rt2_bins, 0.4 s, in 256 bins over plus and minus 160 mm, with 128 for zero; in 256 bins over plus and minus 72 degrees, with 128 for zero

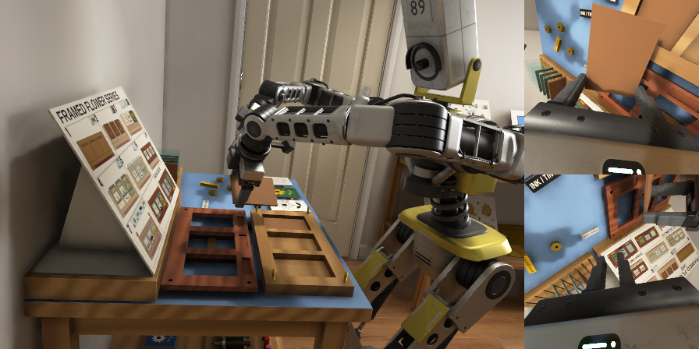R 475 -248 167, 60 39 -70, 7 84 53, 20. L 508 -87 108, 1 -54 -84, 10 84 -54, 84. Base. Camera 783 739 403, -36 -89 -28, -93 34 10

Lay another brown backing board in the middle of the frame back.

0 170 93 114 103 130 123 209 105 171 120 154 120 123 74 128 128 128
